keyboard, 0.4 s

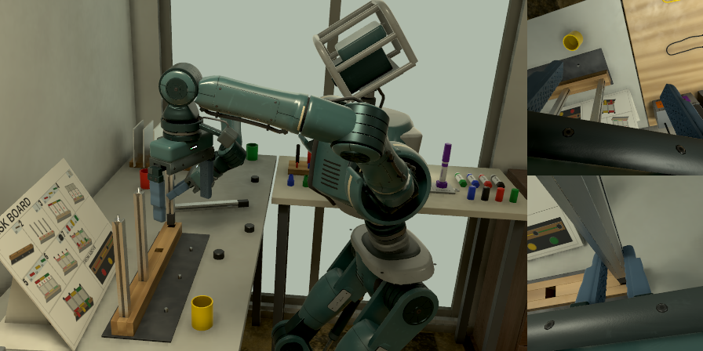R -232 620 1394, -79 61 7, 8 0 100, 20. L -126 403 870, 0 100 0, -56 0 -83, 110. Base. Camera 763, 1 37 93, 100 -3 0

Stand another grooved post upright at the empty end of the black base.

R> f10 x19
